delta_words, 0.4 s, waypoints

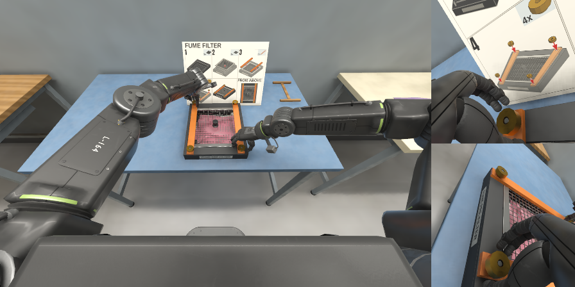R 106 490 320, 0 100 -1, -93 0 38, 40, tips 13 13 104, 20 67 105, 6 66 105, -8 34 55, -18 33 50. L -108 489 601, 0 100 0, 50 0 -87, 45, tips 13 -11 105, 19 -68 105, 5 -68 105, -9 -34 55, -18 -33 50. Base. Head 0 55. Camera 553, 0 82 57, 100 0 0

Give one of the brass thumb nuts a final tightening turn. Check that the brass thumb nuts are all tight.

R near 1 cw 1 close 20t500510500i500492500m500492500r500500500l500500500 L near 1 cw 1 close 23t500490500i500510500m500510500r500500500l501500499 B500500500
